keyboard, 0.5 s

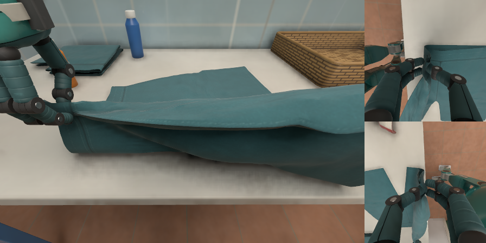R 255 47 95, 0 100 1, 0 1 -100, 0, tips 0 -6 143, 12 8 145, -12 7 145. L -173 135 174, -2 100 -1, -2 0 100, 1, tips 0 8 142, 12 -10 145, -12 -11 145. Base. Head 0 42. Camera 246, 0 67 74, 100 0 0

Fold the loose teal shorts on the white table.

L> x1 B 114 0 -0.1
